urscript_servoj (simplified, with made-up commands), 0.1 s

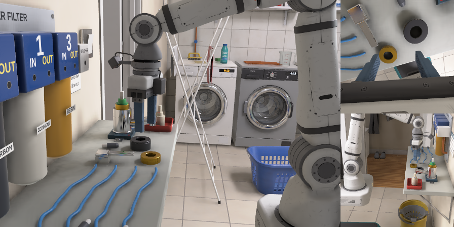R joints 3 4 107 0 69 15, 484 -24 87, 0 0 -100, -31 -95 0, 67. Torso joints 302. Camera 424 739 311, 0 -97 -25, -100 -1 3
servoj([0.0561, 0.0708, 1.8685, -0.0028, 1.2019, 0.2558])
rq_move(99)
set_torso([0.302])

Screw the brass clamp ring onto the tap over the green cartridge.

servoj([-0.0029, 0.0504, 1.9338, 0.0029, 1.1591, 0.0951])
